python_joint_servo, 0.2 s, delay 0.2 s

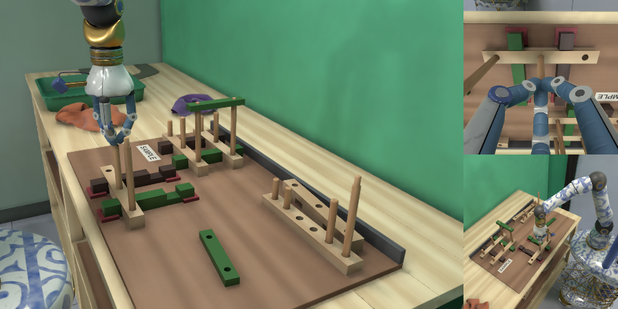R joints -24 16 21 110 -7 56 -13, 365 270 159, 0 0 -100, 49 87 0, 0, tips 0 -7 148, 7 5 148, -7 4 148. Torso joints 488. Base. Camera 195 -541 472, 44 81 -40, 88 -47 2
arm.servo_j([-0.411, 0.273, 0.363, 1.920, -0.115, 0.969, -0.229])
arm.gripper.move(0.000)
arm.move_thumb(0.000, -0.007, 0.148)
arm.move_index(0.007, 0.005, 0.148)
arm.move_middle(-0.007, 0.004, 0.148)
torso.move(0.488)
base.move(0.000, 0.000, 0.000)

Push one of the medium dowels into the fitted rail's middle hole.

arm.servo_j([-0.416, 0.297, 0.359, 1.936, -0.127, 0.931, -0.219])
arm.move_thumb(0.000, -0.002, 0.144)
arm.move_index(0.001, 0.001, 0.144)
arm.move_middle(-0.001, 0.001, 0.144)
base.move(0.000, 0.000, 0.001)
